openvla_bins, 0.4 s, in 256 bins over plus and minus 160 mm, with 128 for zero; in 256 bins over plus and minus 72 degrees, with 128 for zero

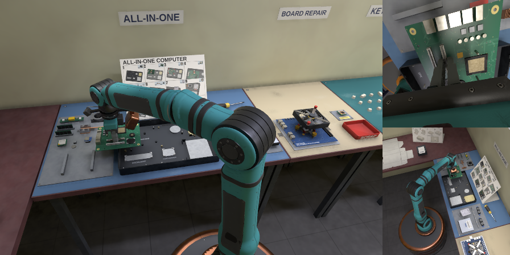R -317 44 1016, -4 76 65, -21 -64 74, 7. Camera 786, 3 -76 -65

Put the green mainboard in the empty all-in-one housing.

175 118 159 128 128 128 0
